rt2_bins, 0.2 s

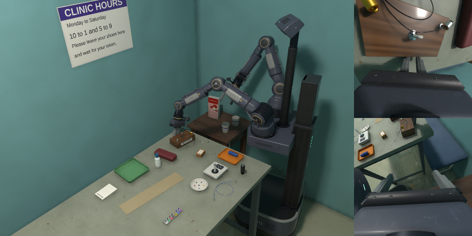R 419 -66 953, 22 72 -65, 89 -42 -16, 110. L 621 348 828, 0 36 -93, 26 90 34, 16. Base. Camera -372 1792 1994, 48 -72 -50, -85 -52 -7

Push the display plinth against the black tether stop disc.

0 128 128 128 128 128 128 0 125 135 129 128 128 140 219 128 128 128
